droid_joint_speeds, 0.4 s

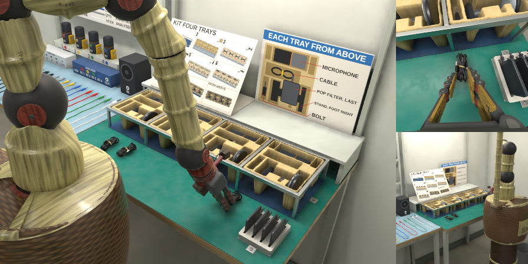R joints 41 -6 85 88 128 21 21, 433 -243 28, 51 -7 -86, -12 -99 0, 29. Torso joints 286. Base. Camera -349 -710 825, 69 50 -52, 61 -79 4

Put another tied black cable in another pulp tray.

[0.12, 0.32, -1.27, 0.81, -1.42, 0.08, 0.65, 1.00, 0.000, 0.000, 0.000, 0.000]
